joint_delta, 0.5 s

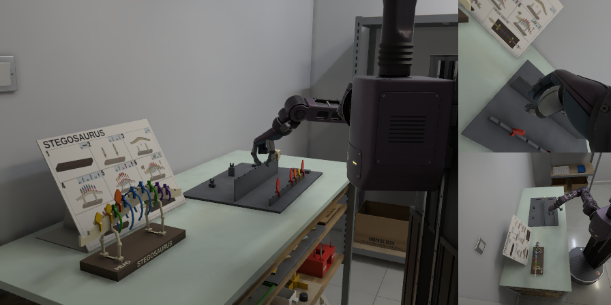R joints 110 123 -111 135 56 -66 42, 293 -432 138, 1 0 -100, 92 -40 1, 15, tips 12 26 104, 20 53 106, 6 54 105, -8 34 56, -18 33 50. Torso joints 666. Base. Camera 342 908 474, 4 -97 -22, -100 -4 0

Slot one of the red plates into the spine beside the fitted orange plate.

R470609482485510575391501t500499500i500500500m500500500l501500499 B500500500
